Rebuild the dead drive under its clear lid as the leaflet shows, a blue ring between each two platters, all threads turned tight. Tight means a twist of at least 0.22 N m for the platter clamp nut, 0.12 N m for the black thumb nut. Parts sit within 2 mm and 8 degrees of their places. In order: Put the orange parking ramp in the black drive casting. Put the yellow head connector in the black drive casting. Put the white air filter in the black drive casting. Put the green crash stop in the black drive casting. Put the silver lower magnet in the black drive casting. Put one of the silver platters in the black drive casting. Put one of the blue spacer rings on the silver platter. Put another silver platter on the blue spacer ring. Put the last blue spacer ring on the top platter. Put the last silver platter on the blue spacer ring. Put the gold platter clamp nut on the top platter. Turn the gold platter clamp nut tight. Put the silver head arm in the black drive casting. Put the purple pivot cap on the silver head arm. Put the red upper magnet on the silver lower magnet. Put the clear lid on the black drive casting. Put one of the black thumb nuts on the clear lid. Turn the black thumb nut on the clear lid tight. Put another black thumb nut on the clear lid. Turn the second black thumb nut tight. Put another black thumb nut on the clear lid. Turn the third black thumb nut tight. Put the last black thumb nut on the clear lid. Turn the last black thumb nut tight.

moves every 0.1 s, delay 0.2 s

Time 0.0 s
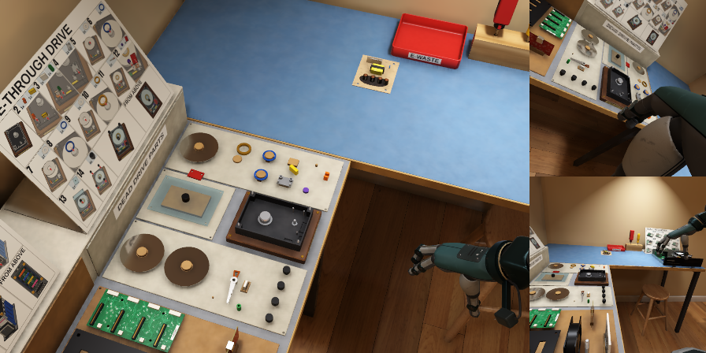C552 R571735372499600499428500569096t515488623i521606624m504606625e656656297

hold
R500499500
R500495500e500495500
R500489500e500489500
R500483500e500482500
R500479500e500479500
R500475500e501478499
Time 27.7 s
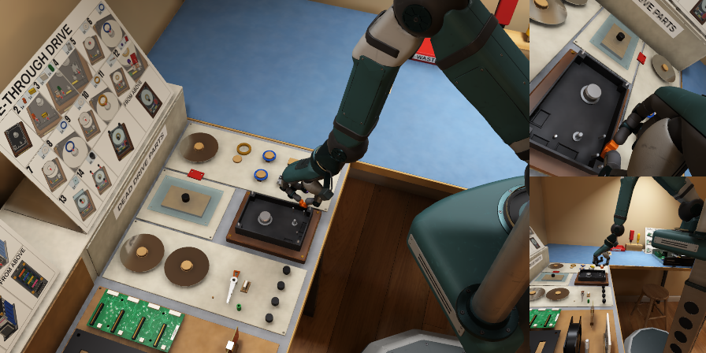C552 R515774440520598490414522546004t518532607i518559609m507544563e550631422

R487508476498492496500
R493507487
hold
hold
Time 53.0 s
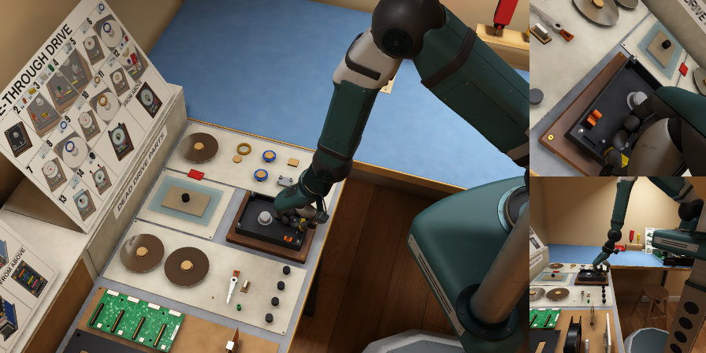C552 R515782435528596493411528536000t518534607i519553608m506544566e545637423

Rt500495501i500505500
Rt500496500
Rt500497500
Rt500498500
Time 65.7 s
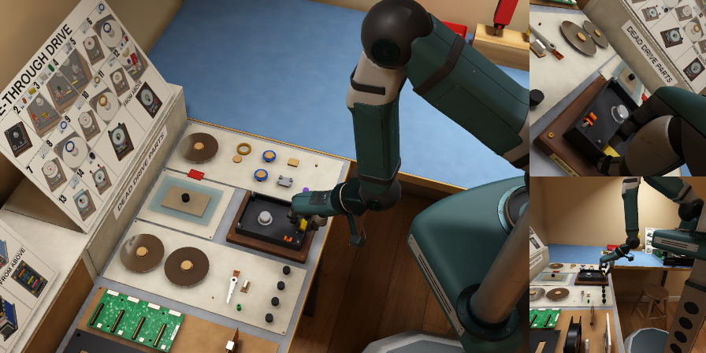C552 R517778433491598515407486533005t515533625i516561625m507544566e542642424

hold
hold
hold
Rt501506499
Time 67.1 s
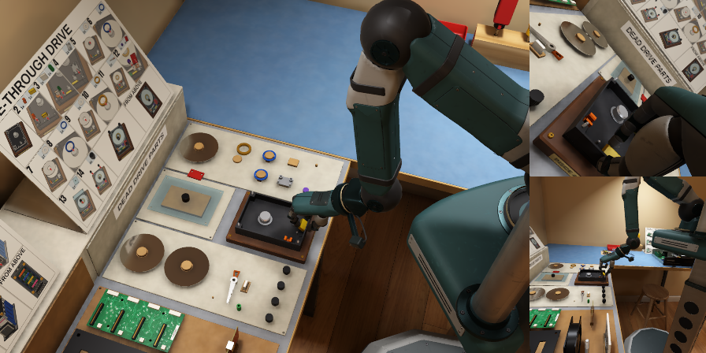C552 R517778433488598516407483533004t515533624i516560625m507544566e542643424

R501500500503500506500t500505499i500498499
R501500500503500506500
R501500499502500506500i500499500
R501499500502500506500
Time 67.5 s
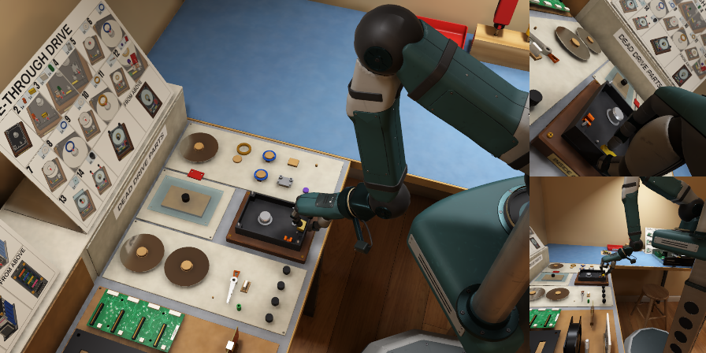C552 R517778433480596520409475532001t516534624i516557624m507544566e540647425

R500500500
Rt500505499i500499500
hold
hold
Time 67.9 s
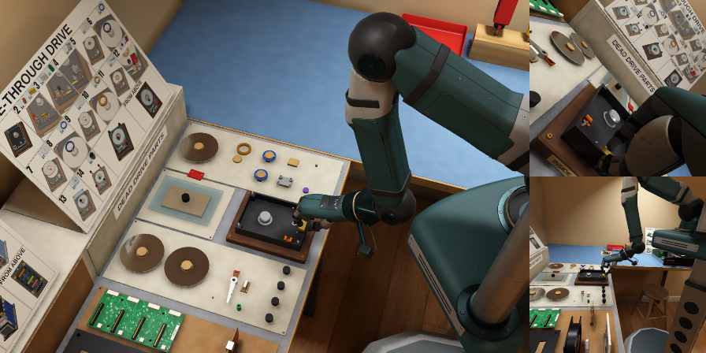C552 R517778433476594522410469532001t515534624i516556624m507544566e539650426

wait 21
Rt500504499
Rt500499500i499505501m500500502
Rt500493500i499511501
R500500500500500500500t500491500i499512501m500500507
R500500500t500491500
Rt500495500m500500505
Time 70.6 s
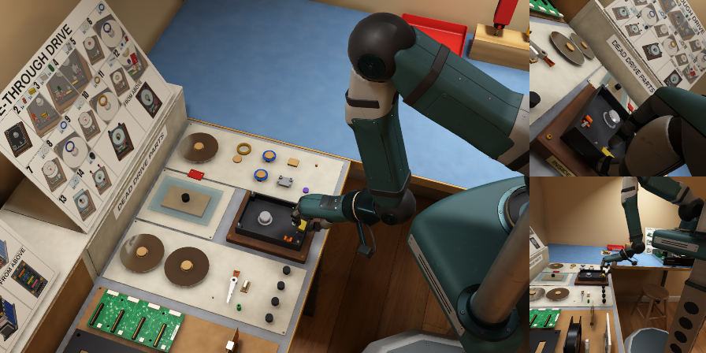C552 R517778433475594522410469532011t515529624i515565625m507543569e539650426

Rt500498500
hold
hold
R499498500499500497500
R498498500497500495500
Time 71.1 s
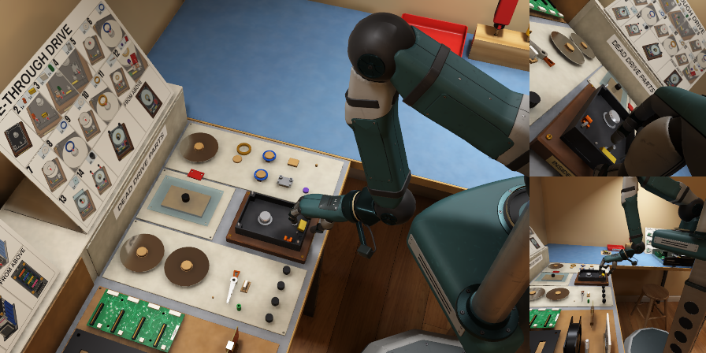C552 R517778433475594522410469532017t515524624i515569626m507543574e539650426

R497498500496500493500
R497500500496500492500
R497500500496500491500
R498500500497500493500
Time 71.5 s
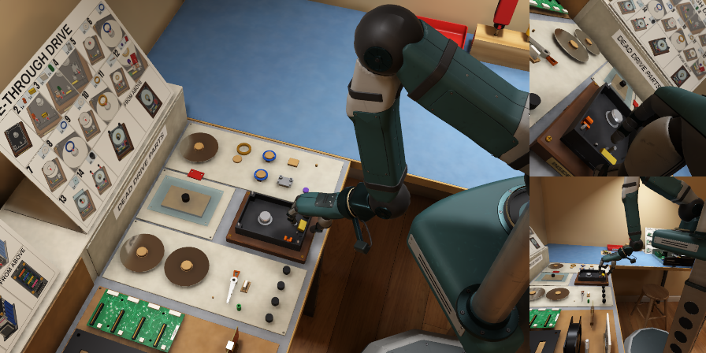C552 R516777433484597517408479533018t515524624i515569626m507543574e541644424

R499500500498500496500
hold
hold
R500504500
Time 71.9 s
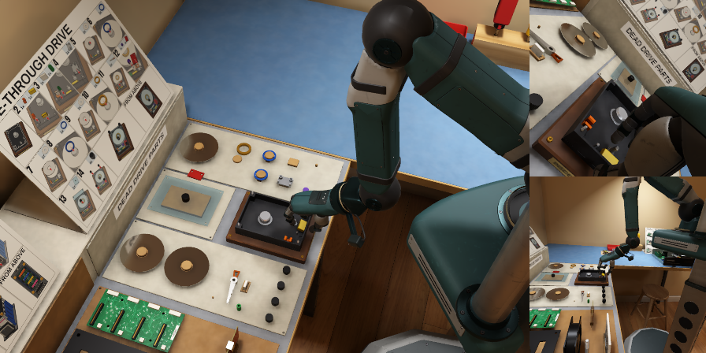C552 R516778433490599514407486533018t515524624i515569626m507543574e543641423

R501508499
R502510499
R502508500
R503505500
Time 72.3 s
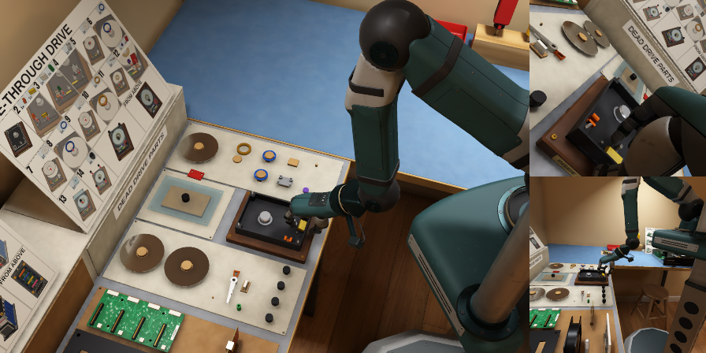C552 R516780433491599514407486533018t515524624i515569626m507543574e541644424

R503502500
R504501499
R504500499
R504499500
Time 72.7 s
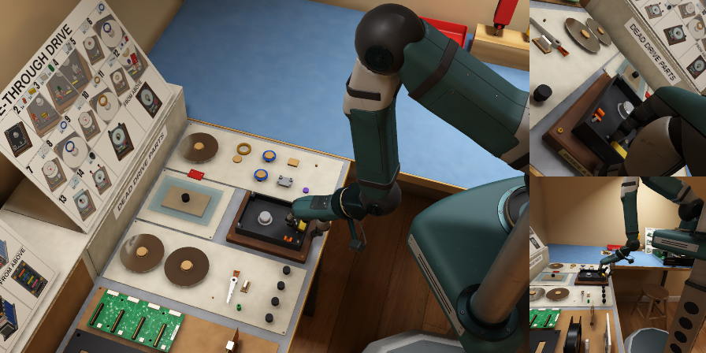C552 R517781433490599514407486533018t515524624i515571626m507543574e540646424

R502498500
R501498500i500498499
R501497500
R502497500i500497499
